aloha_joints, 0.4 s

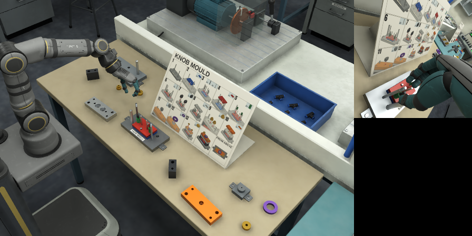R joints 10 -7 0 118 -42 55 78, 410 -152 159, -1 -4 -100, 38 -92 4, 24, tips 12 21 105, 18 57 106, 3 58 105. Torso joints 486. Base. Camera -243 -1083 1151, 49 50 -71, 72 -70 0
[0.172, -0.123, 0.003, 2.056, -0.725, 0.958, 1.355, 0.30, 0.012, 0.021, 0.105, 0.018, 0.057, 0.106, 0.003, 0.058, 0.105, 0.486, 0.000, 0.000, 0.000]

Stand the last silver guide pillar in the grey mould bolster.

[0.057, 0.099, 0.118, 1.756, -0.700, 1.088, 1.381, 0.30, 0.012, 0.021, 0.104, 0.018, 0.057, 0.106, 0.003, 0.058, 0.105, 0.486, 0.000, 0.000, 0.000]
